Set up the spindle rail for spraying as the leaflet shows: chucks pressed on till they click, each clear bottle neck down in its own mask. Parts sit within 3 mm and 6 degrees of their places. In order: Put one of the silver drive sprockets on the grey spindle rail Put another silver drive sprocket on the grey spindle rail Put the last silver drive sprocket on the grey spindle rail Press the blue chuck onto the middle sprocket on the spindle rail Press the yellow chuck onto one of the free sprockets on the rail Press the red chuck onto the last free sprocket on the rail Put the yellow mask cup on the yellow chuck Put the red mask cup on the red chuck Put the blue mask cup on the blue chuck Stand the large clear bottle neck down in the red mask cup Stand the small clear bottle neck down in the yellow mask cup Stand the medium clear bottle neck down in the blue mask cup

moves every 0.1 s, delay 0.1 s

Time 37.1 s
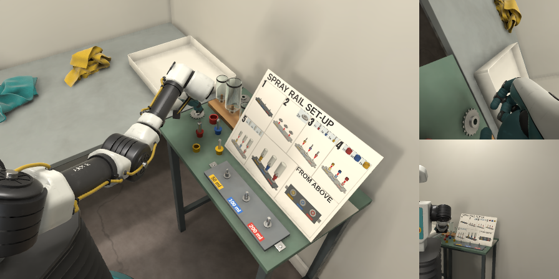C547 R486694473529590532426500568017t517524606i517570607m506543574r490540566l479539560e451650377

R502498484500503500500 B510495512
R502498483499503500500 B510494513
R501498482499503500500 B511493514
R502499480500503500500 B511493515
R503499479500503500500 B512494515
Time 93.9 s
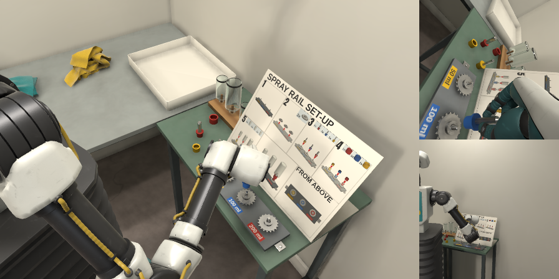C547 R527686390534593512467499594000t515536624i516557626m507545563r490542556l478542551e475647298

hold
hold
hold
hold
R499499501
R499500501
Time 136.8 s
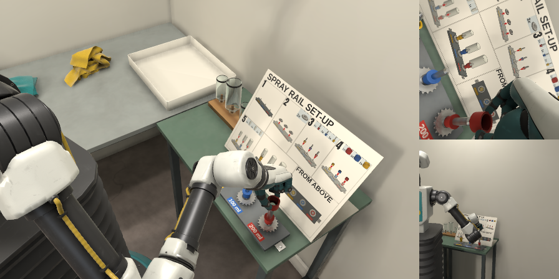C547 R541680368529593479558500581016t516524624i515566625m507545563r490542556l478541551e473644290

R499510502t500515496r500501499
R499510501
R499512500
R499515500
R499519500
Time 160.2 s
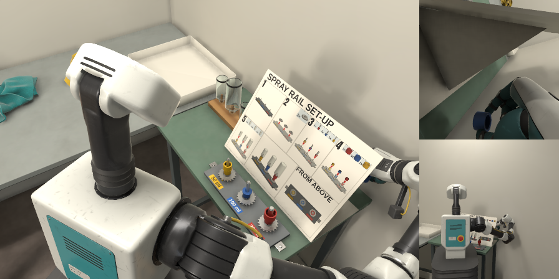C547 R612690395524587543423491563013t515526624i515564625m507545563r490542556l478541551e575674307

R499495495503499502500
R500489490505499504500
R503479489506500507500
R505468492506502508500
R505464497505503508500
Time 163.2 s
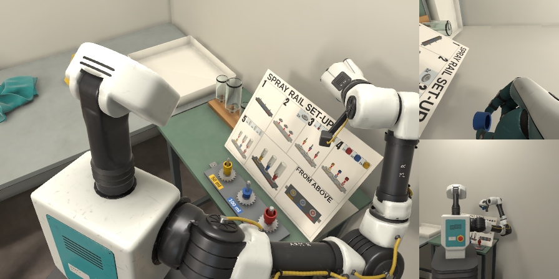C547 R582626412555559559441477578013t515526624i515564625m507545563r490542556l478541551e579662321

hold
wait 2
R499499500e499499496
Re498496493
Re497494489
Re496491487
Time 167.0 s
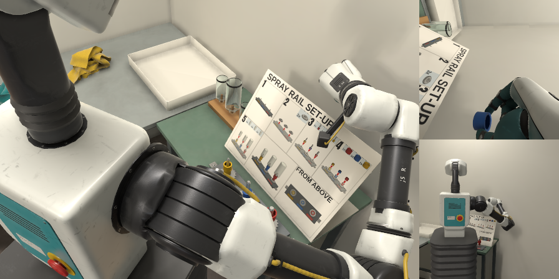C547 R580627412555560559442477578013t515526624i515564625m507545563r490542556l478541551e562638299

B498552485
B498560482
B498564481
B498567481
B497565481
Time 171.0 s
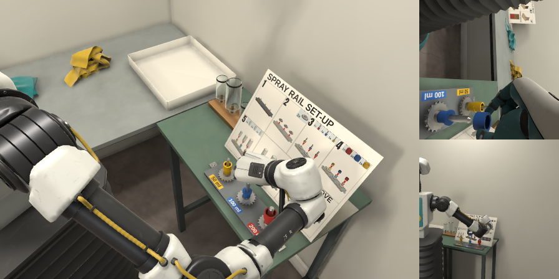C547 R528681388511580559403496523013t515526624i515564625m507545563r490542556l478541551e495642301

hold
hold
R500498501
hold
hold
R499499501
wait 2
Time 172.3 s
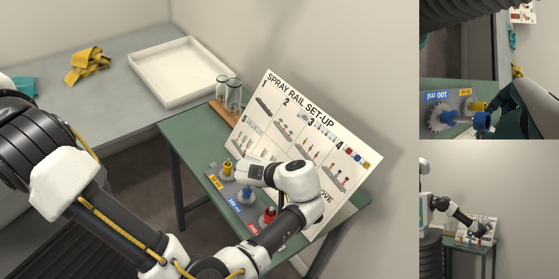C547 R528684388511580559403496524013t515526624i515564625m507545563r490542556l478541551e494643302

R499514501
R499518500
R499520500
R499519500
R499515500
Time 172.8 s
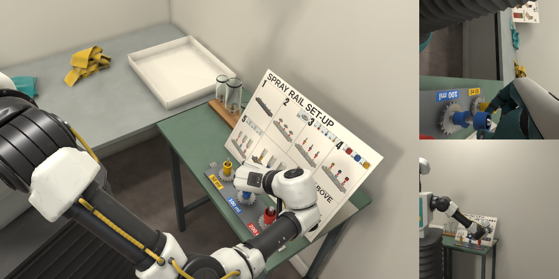C547 R528692388511580559403496524013t514526624i515564625m507545563r490543556l478541551e492646305

R499508500
hold
hold
Rt501511497i502489497
R499498500t500504499i500496499
Rt500499500i500501500
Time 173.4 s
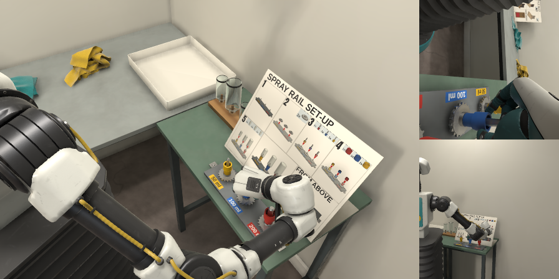C547 R528696388511580559403496524013t514526624i515564625m507545563r490543556l478541551e491648306

Rt500497500i500503500
Rt500495500i500505500
R499497501t500483500i500519499m500499505r500498504l500499504
R499488501t501479500i500523499m500498507r500499504l500499503
R499477500t501484500i500518500m500498507r500498507l501498506
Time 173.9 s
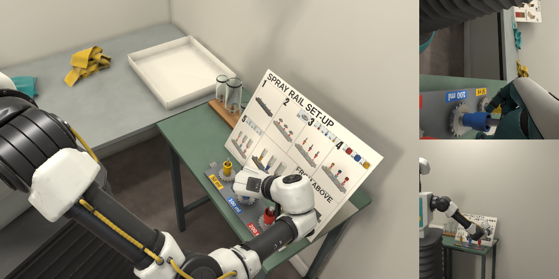C547 R528696388511580559403496524024t514519624i515573626m507544564r490542556l478541552e491648306

R498468500m499500506l500500503
R496465501501501500500r500500504l500500503
R489463506505504500500m500501503r500500502l500500502
R479464511510507500500r500500502
R465469516514509500500
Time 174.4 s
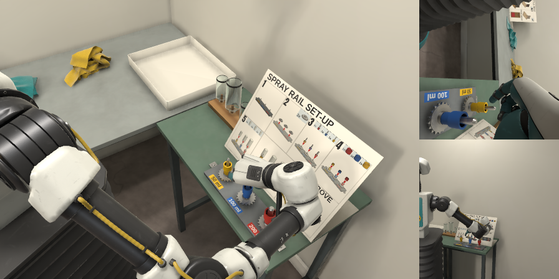C547 R527682389512579560403496525049t515503624i515591626m506543573r490541564l478540558e494642300

R454475520517510500500r500500502l501500501
R451481520518509500500r500500501
R454486517518509500500
R463489511515508500500
R472492506511506500500
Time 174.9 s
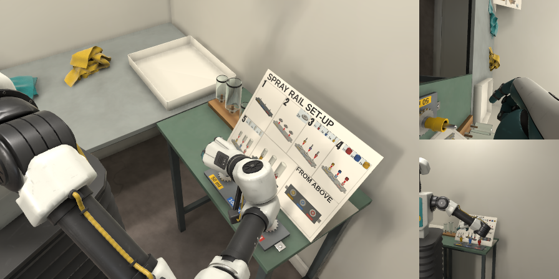C547 R508671397522562575408488537049t515503624i515591626m507543574r490540566l479540559e489635285

R484494503506503500500
R493497502503501500500
hold
hold
hold
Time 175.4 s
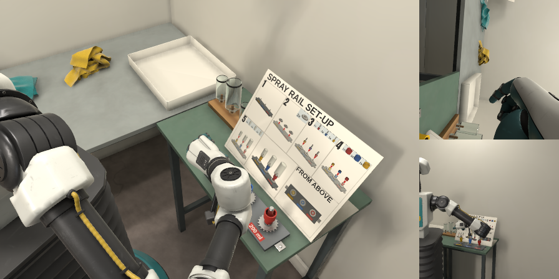C547 R501669399527554580410484541049t515503624i515591626m507543574r490540566l479540559e485634280

R499499502
hold
R500499503500501500500
R501499505499502500500
R503499508498504501500
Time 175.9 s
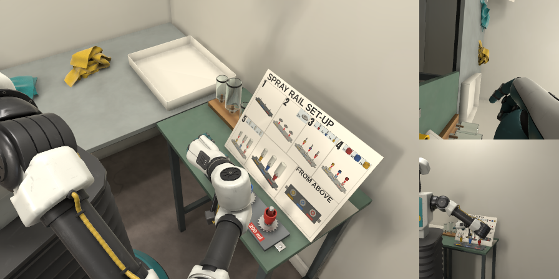C547 R501669399527554580410484541049t515503624i515591626m507543574r490540566l479540559e485635280

R504499511497505501500
R506498514497507501500
R508498517497509502500
R511497520497512502500
R513495522497513503500
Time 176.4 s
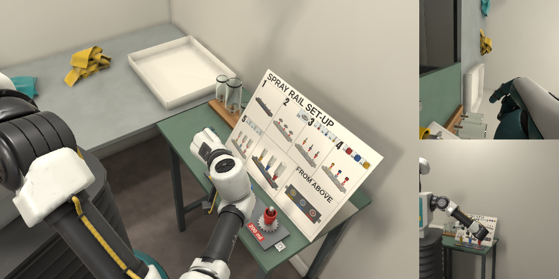C547 R505669404534558574416484552049t515503624i515591626m507543574r490540566l479540559e484640285

R515493524498515503500
R517491526500516504500
R518490527501517505500
R519488527503517505500
R518486526504516505500
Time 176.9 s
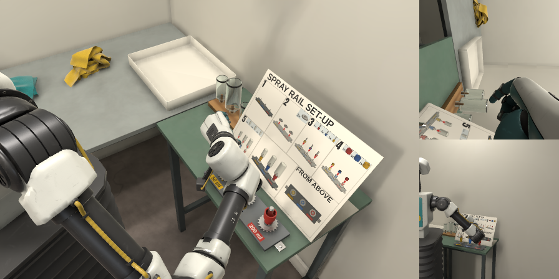C547 R513666415548562563432480571049t515503624i515591626m507543574r490540566l479540559e484649296

R517485525504515504500
R515484522504513504500
R513485519505512504500
R511487515505510504500
R507490511504507502500
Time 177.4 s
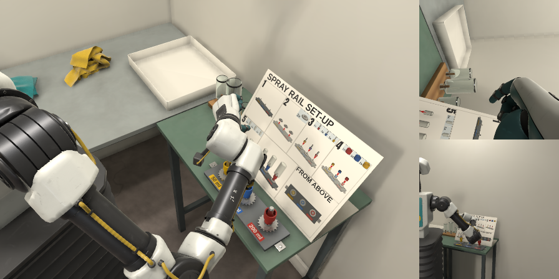C547 R522660425557561555452470582049t515503624i515591626m507543574r490540566l479540559e485654307

R504493507502504501500
hold
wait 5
R498499500
hold
R498498500
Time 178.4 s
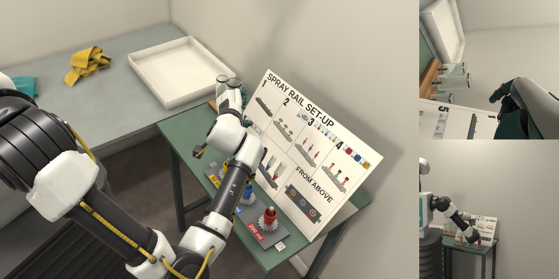C547 R523658428558561554456467584049t515503624i515591626m507543574r490540566l479540559e485655311

hold
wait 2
R498496502502500500500
R497489507505499500500
R495479512511499500500
R494466518517500500500
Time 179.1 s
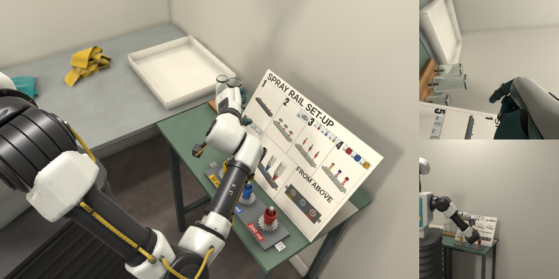C547 R523656429558558557456464582049t515503624i515591626m507543574r490540566l479540559e484655311

R495455520523501500500
R499444520528504500500
R505438516531507502500
R512437509533512504500
R520440502533516506500
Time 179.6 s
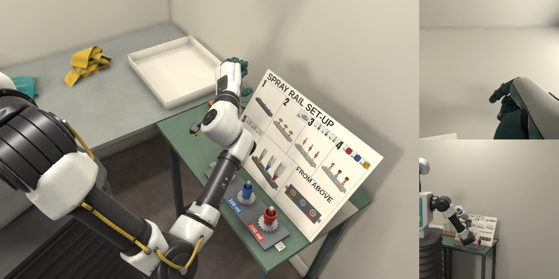C547 R523632438561532572461433563049t515503624i515591626m507543574r490540566l479540559e479661320

R528449494531521510500
R533462490527524515500e472513542
R535479487521525519500e471510542
R533496489516523522500e470507543
R527511492510521525500
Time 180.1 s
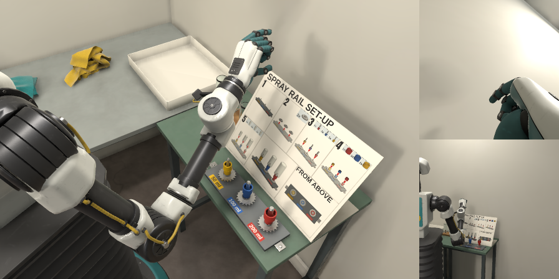C547 R539614434579518559495407535049t515503624i515591626m507543574r490540566l479540559e467668338

R519523498505517526500
R511529503501513526500
R504531508498508523500
R498528510497504520500
R495523509497502515500
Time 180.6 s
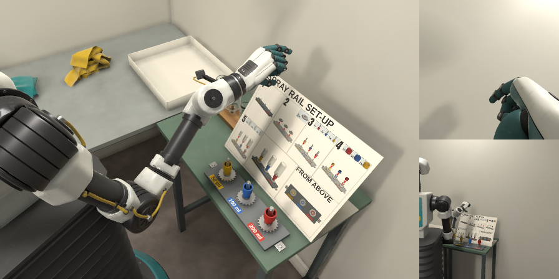C547 R546627434577547543538412527049t515503624i515591626m507543574r490540566l479540559e456668355

R494515507498501511500
R495507504
hold
hold
hold
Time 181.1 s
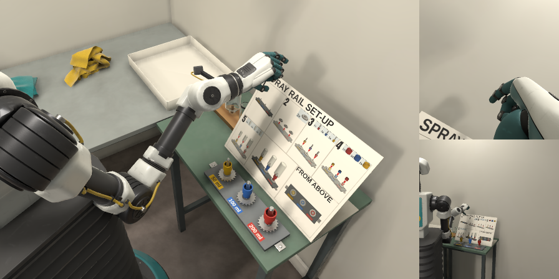C547 R544633436571557541550418528049t515503624i515591626m507543574r490540566l479540559e451668361

hold
R498500506497498500500
R497502513493497500500
R495505523489494500500
R493506529486492500500
R491507533484490501500
R490506533483489501500
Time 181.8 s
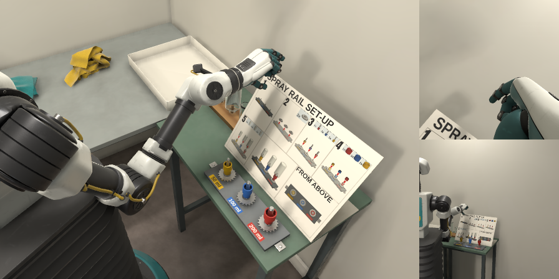C547 R543636443568562538548422541049t515503624i515591626m507543574r490540566l479540559e451665367

R490506531483488501500
R489506529483487501500
R489506527484487502500
R488506526484487502500
R488506525485487502500
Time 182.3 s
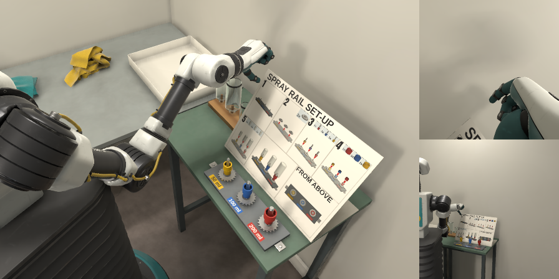C547 R539640458560573532538439569049t515503624i515591626m507543574r490540566l479540559e452658378

R487507525485486502500
R486509524485486502500
R486510524485486501500
R486513522485486501500
R486515521485486502500
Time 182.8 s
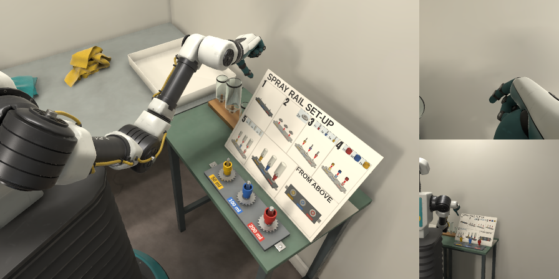C547 R533645469551582524523460589049t515503624i515591626m507543574r490540566l479540559e455651386

R486518519485485502500
R486521518486485502500
R486524515487484501500
R485526513487484501500
R486527512488484500500
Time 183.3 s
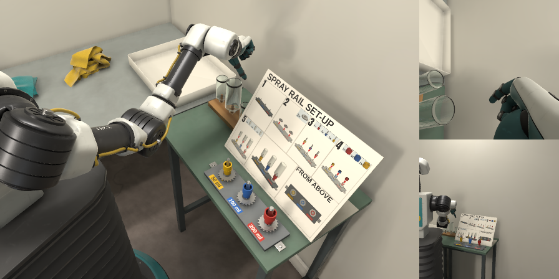C547 R527655478544588515501482598049t515503624i515591626m507543574r490540566l479540559e459643392

R486527510489486500500
R488523508491488500500
R491517506493491501500
R495508503
R497502500499498500500
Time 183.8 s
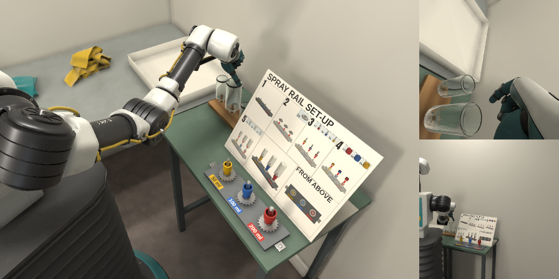C547 R522667482541591509479499598049t515503624i515591626m507543574r490540566l479540559e461638395

hold
hold
hold
R499505501
R499511501
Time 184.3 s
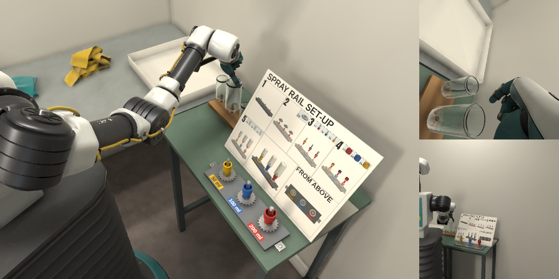C547 R521668483541591509477500597049t515503624i515591626m507543574r490540566l479540559e461638395

R499517500
R498518499
R498516499
R498511500
R499504500
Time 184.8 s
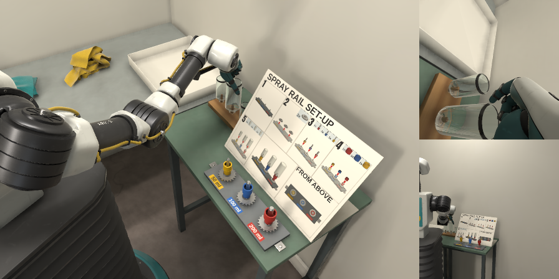C547 R521676483541591509478500597049t515503624i515591626m507543574r490540566l479540559e461639394

hold
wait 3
Rt500506500i500496500
hold
Rt500506500i500496500
Rt500505500i500496500
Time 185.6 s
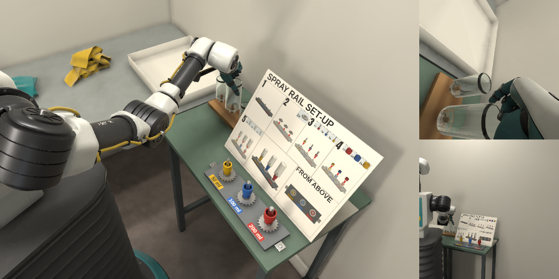C547 R521677483541591509478500597043t515507624i515588626m507543574r490540566l479540559e461639394

Rt500505500i500496500
Rt500505500i500496500
Ri500496500
Rt500503500i500495500
Rt500503500
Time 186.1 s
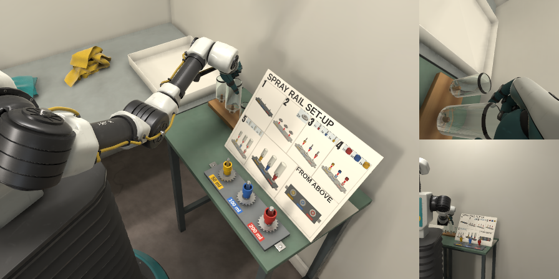C547 R521677483541591509478500597034t515514624i515582626m507543574r490540566l479540559e461639394

Rt500501500i500498500
Rt501507499i501493499m500500499r500500498l500500499
Rt501513499i501488499m500500497r500500497l500500497
R498497500t501514498i501486498
R498488499t501516498i501485498m500500497r500500497
R498478500m500500497r500500497l501501498
R499468500m500500497l501501498
R499464499m500500497r500500497l500501498
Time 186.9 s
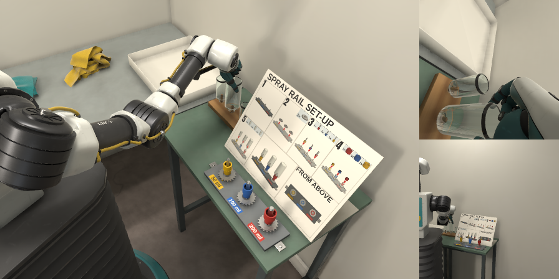C547 R521675483541591509478500597031t515515624i515579625m507544570r490540562l479540556e461639394

R498464492500502500500
R497464484500506500500t500515498m500500497r500501497l500500498
R496464472500510500500
R496461463500513500500m500500497r500501498l500501498
R497461455500515500500
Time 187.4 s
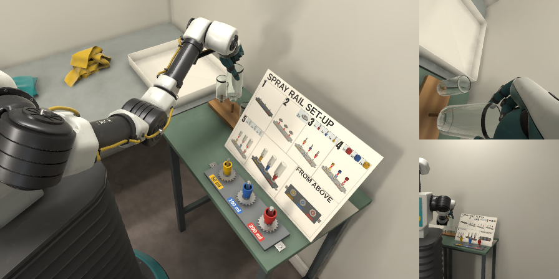C547 R521659478541591507484500599031t515515624i515579625m507544565r490541558l479541553e459640395

R499463450499517500500m500501498r499501499
R502470446499518500500
R506476444499519501500
R510486442499519501500r500501499l500500499
R513491440499519500500
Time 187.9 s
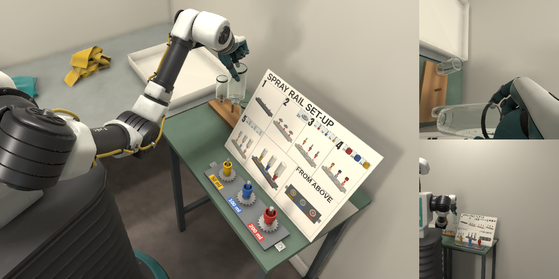C547 R521644454542591497510499600032t515515624i515579625m507545563r490542557l478542552e455646390

R514498440499518500500
R515501440499518500500
R516503440499518500500
R516504440499518500500
R515504441499517500500
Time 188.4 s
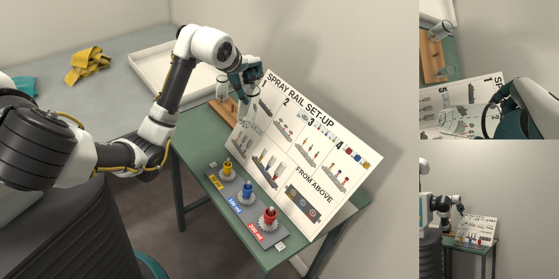C547 R528643426538591485538500592032t515515624i515579625m507545563r490543556l478542551e460655379

R515504442499517500500
R514504441499517500500
R514506441499518500500
R513508440499519500500
R512510441500519500500
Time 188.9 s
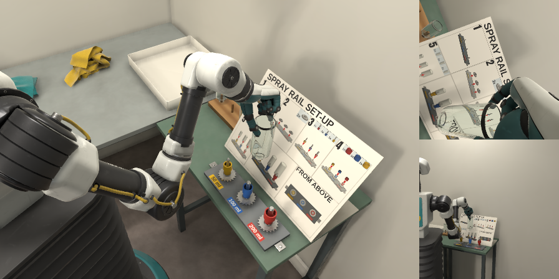C547 R535646398532591474562500578032t515515624i515579625m507545563r490543556l478542551e471662357

R511511444500519500500
R510512448499518500500
R507511457499515500500
R504508469500511500500
R501503484500506500500
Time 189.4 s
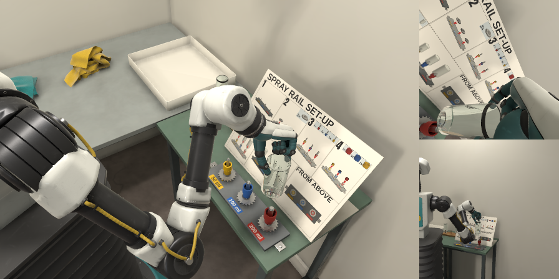C547 R541653372523591465582501557032t515515624i515579625m507545563r490543556l478542551e483659322

R500500495
hold
hold
hold
hold
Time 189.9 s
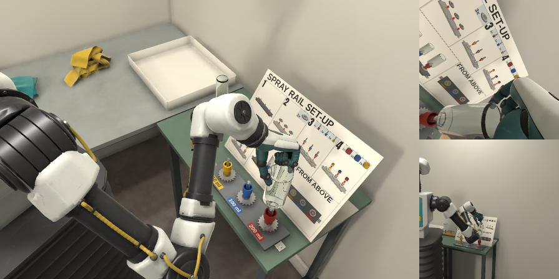C547 R541654368521591464585501552032t515515624i515579625m507545563r490543556l478542551e485656313

R498504500
R498510500
R498513500
R499512500
R499516501
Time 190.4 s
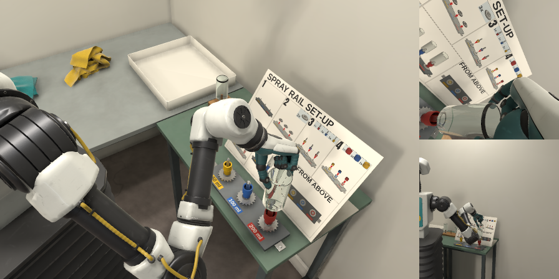C547 R541657368521591464585501553032t515515624i515579625m507545563r490543556l478542551e483657312

R499521501
R498521501t499515498i502485498
R498517501
R499510501
hold
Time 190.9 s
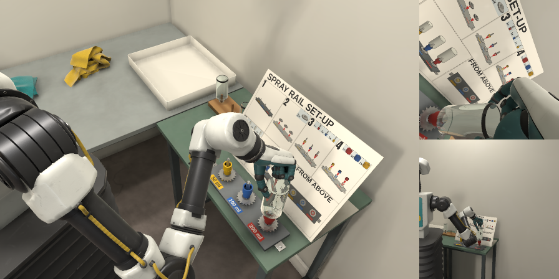C547 R541667368521591464585501553031t515516624i515579625m507545563r490543556l478542551e478660310

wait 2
Rt500508499i500492499
R499498500t501500500i500499500
Rt500498500i500502500
R499498501t500496500i501504500
Rt500491500i500508500m500499503r500499502l500499501
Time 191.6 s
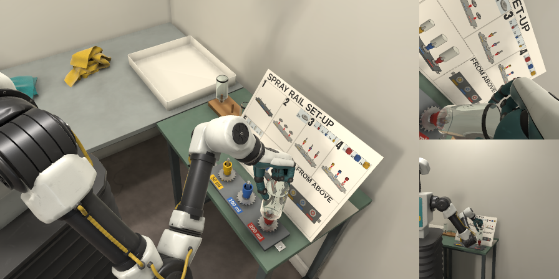C547 R541668367521591464585501553034t514514624i515581625m507545563r490543556l478542551e477660310

R499497501m500500506r500497503l501497503
R499488501t501495500i500503500m500500506r500498506l500499504
R499478502t501499500m500500506r500499504l501499503
R498473507500499500500i500499500m500499505l501500506
R497474514500498500500m500499504r500500502
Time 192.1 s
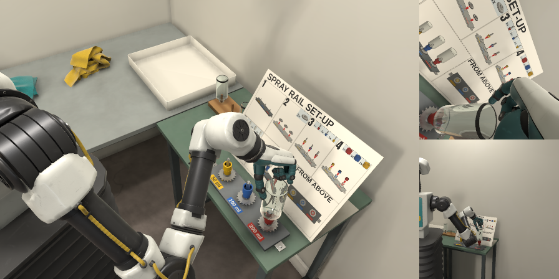C547 R541664368522591464585500553045t515506624i515588625m507544570r490540561l478540554e479659311

R495477529500494500500r500500502
R493478543500491500500m500500501r500500502
R491483555500488500500r500500502
R491486561500487500500r500500502
R490493562500486500500r500500502
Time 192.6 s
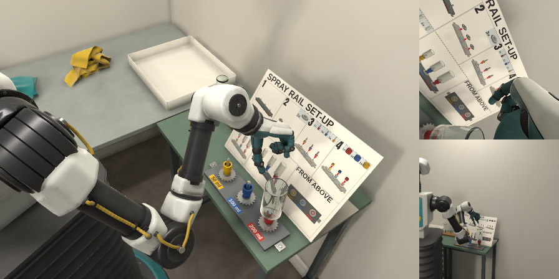C547 R539654382525591467579501561044t515506624i515587625m507543574r490540564l479539559e476664337

R490497561500485499500m500500501
R488502561500484499500
R487503561500484499500
R486505561501484500500
R485506560501484500500
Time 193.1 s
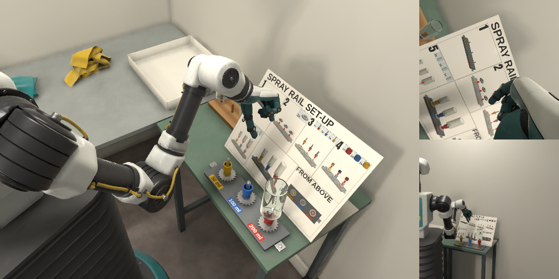C547 R535654411532591473562501578044t515506624i515587625m507543575r490540566l479540559e463661367

R485508560501484500500
R484509560501484500500
R485512559501484500500
R486515558501484500500
R491521556501485499500
